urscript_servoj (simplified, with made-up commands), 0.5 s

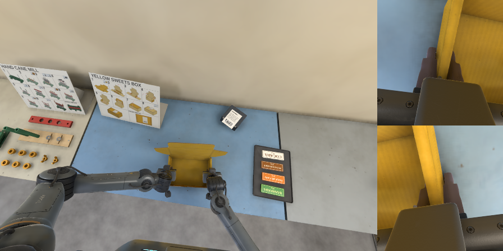R joints -21 10 -34 96 24 -54 10, 291 -110 24, 32 2 -95, 5 -100 -1, 13. L joints 27 38 -96 101 -9 -64 106, 282 125 40, 34 2 -94, 6 -100 0, 14. Torso joints 717. Base. Camera 216 6 944, 36 4 -93, 10 -99 0
right: servoj([-0.3736, 0.1696, -0.5951, 1.6770, 0.4182, -0.9430, 0.1727])
right: rq_move(219)
left: servoj([0.4727, 0.6560, -1.6696, 1.7711, -0.1513, -1.1231, 1.8428])
left: rq_move(218)
set_torso([0.717])
set_base([0.000, 0.000, 0.0000])

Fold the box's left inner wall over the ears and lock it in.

right: servoj([-0.3776, 0.1740, -0.6011, 1.6669, 0.4290, -0.9135, 0.1757])
right: rq_move(232)
left: servoj([0.4685, 0.6279, -1.6928, 1.7102, -0.1150, -1.0955, 1.8327])
left: rq_move(230)
set_torso([0.716])
